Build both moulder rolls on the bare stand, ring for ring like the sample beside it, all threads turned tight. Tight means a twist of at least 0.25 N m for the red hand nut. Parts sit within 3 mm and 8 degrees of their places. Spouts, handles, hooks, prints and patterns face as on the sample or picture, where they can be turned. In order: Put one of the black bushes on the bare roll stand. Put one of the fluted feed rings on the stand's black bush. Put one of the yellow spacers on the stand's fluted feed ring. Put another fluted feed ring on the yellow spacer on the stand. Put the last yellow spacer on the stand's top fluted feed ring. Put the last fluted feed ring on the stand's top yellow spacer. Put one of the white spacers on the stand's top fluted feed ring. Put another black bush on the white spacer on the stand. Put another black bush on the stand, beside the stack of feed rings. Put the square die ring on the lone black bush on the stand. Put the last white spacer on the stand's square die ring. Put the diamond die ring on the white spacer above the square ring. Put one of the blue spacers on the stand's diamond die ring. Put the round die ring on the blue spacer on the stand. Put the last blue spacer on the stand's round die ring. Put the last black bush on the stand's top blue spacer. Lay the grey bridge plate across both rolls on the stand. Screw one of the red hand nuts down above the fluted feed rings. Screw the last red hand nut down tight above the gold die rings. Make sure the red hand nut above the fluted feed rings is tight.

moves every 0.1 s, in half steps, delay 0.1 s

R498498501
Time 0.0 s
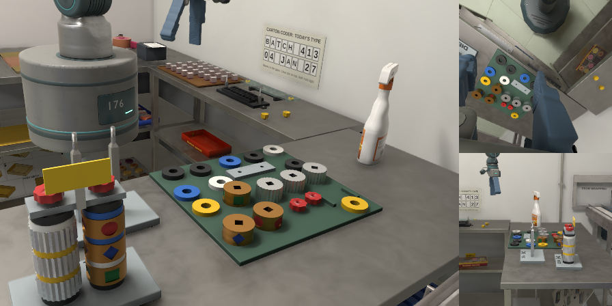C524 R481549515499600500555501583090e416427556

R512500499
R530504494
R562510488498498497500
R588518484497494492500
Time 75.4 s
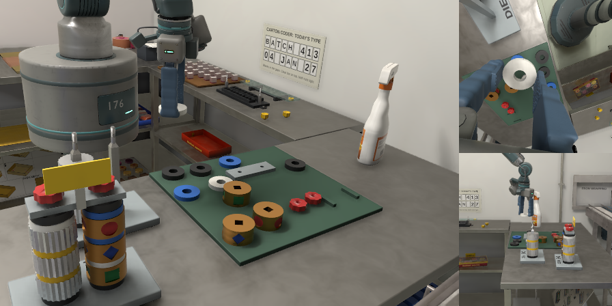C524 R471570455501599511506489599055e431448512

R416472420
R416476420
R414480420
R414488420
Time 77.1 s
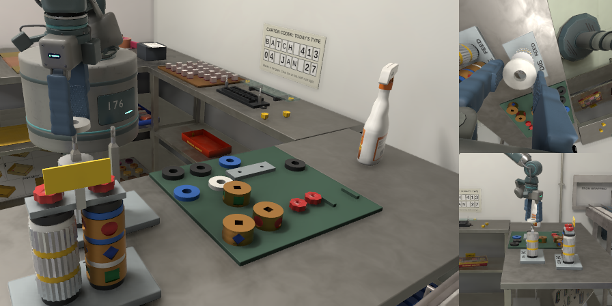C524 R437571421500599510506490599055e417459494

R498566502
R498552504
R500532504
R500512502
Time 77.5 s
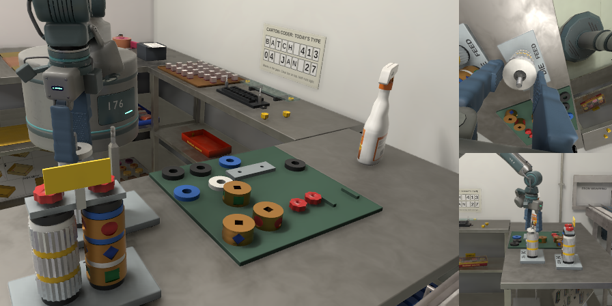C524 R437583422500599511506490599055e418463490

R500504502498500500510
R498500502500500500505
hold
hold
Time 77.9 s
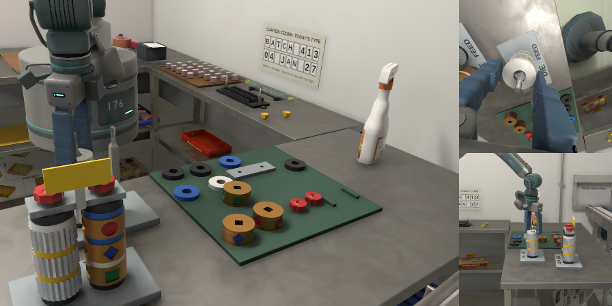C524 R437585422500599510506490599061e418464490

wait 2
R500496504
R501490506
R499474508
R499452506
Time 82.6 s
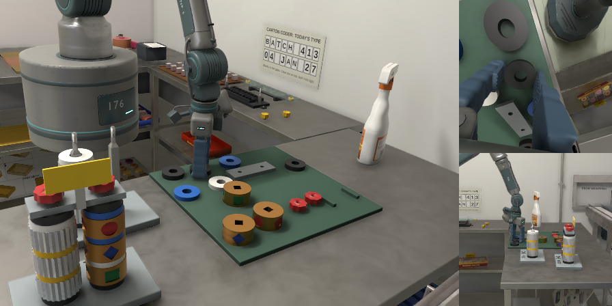C524 R490618484500600510505490599053e458469509

hold
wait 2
R498478502
R496452498
R489420489
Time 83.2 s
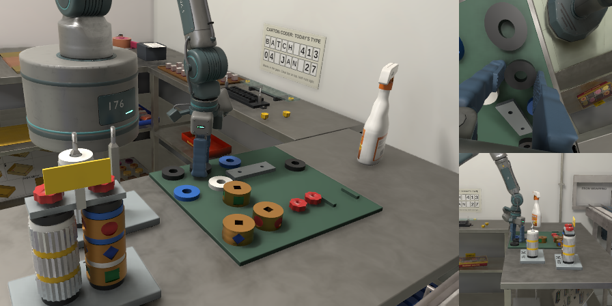C524 R490614483500600510505490599053e457467510

R480402480
R470394467
R461398456
R452404447500500500500
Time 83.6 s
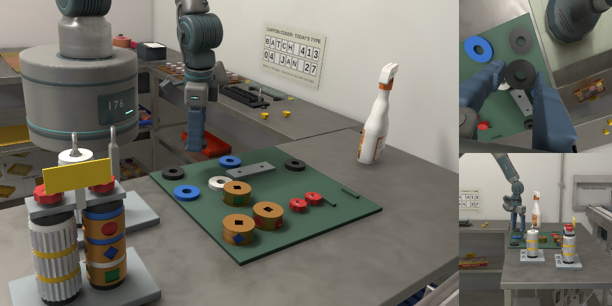C524 R485595477500600510505490599053e446454514

R449408441
R445414436
R440422432
R436432427
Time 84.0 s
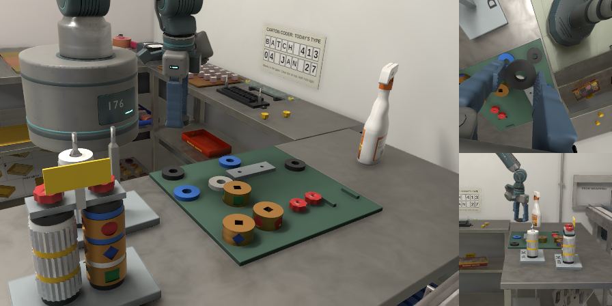C524 R474578464501599510505490599053e434447515

R433440423
R431452419
R429462417
R424472414
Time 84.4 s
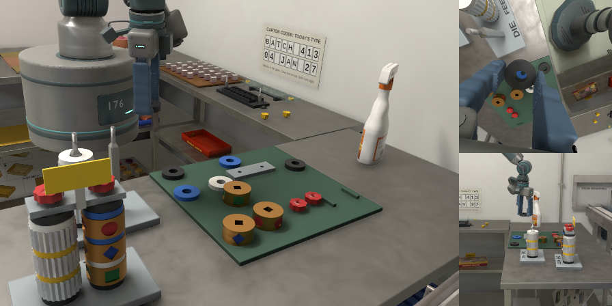C524 R460568448501599510505489599053e426447510

R424480412
R424490412
R426498416
R436506427
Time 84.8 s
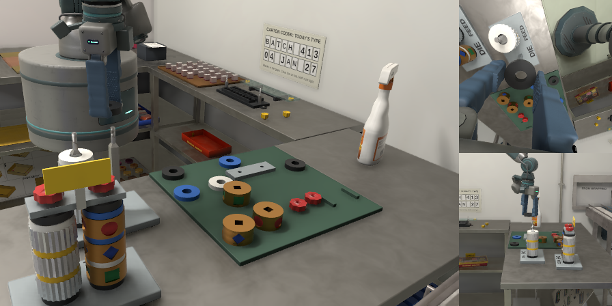C524 R445566430501599511505489599053e419452501

R447512444
R468514467
R486512485
R498506498
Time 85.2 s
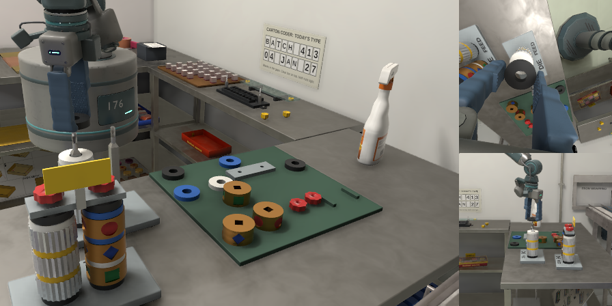C524 R437569421500599511505489599053e416457495

hold
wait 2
R498498502
R498500502
R500516504
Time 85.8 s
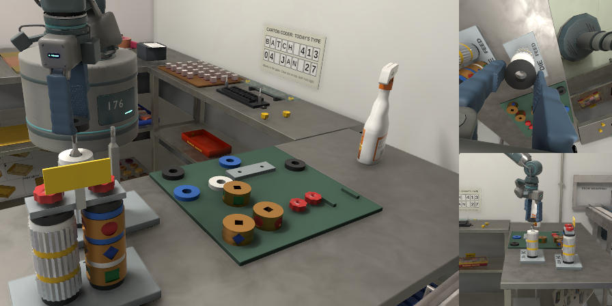C524 R437569421500599510505490599053e416457495

R500534504
R500548504
R498550502
R498538504
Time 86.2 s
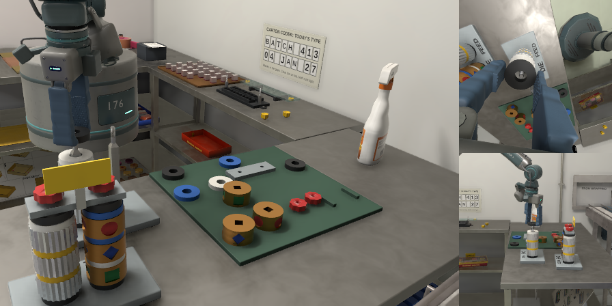C524 R437577421500599510505490599053e417461492

R498526504
R500512504
R500504502500502500510
R500500502500502500505
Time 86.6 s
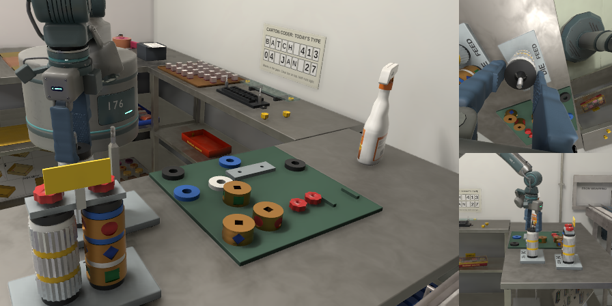C524 R437582421500600510505490599053e418463490

R500500502500500500500
hold
hold
hold
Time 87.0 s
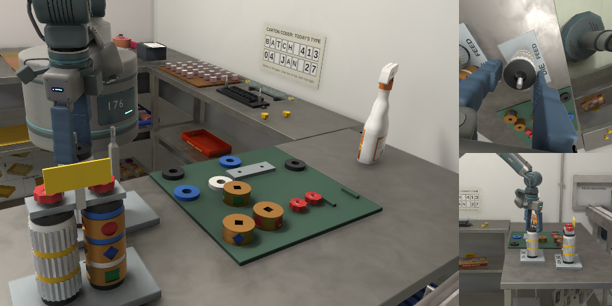C524 R437582421500599510506490599058e418463490

R498498502
R498496504
R499490506
R499472506
R501452506
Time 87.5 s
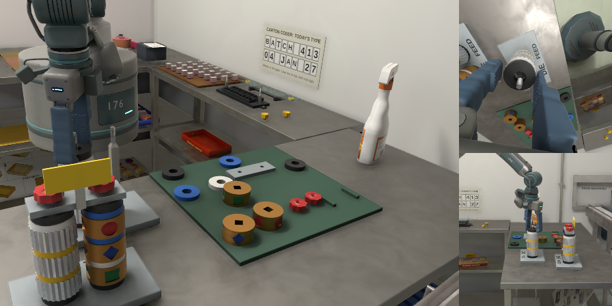C524 R437581422500599510506490599058e417462491

R505432508500500502500
R514428515500498502500
R535448528501492506500
R555482544501488512500
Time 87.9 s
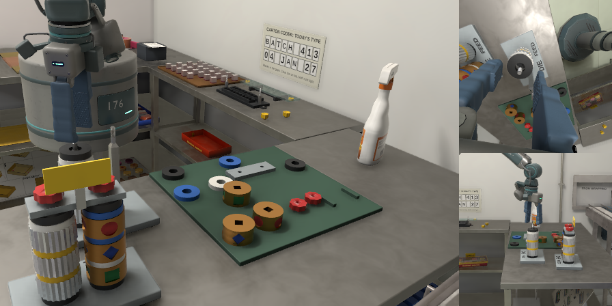C524 R440568424498599510504490599058e418456497

R575512557500482518500
R584524563499478520500
R588530567499474520500
R587530567498474522500
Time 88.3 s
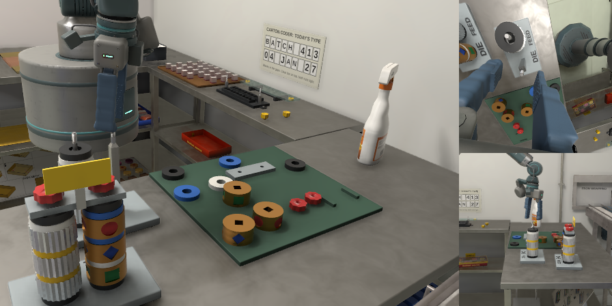C524 R454572434486599509493490599058e431456501

R588530567497474522500
R587528568496476522500
R589528566495476519500
R587530566494474519500
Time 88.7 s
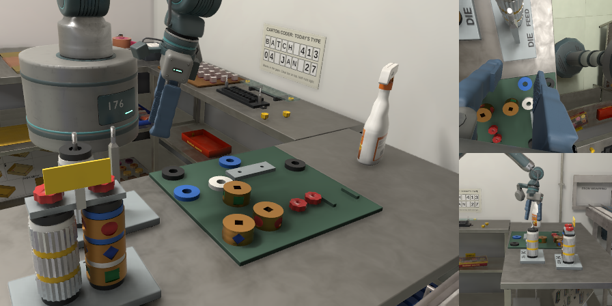C524 R472578446470595502477490597058e447461507

R587530564493474521500
R589528565492474521500
R590528564491476520500
R589528565491476518500
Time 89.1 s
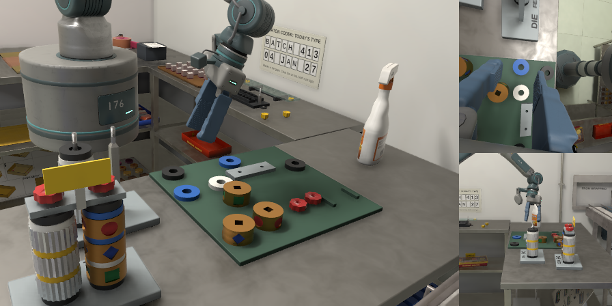C524 R490584459457590491461491592058e463469515

R588530563488474517500
R590528562488474516500
R591528563488474518500
R589528561487476518500
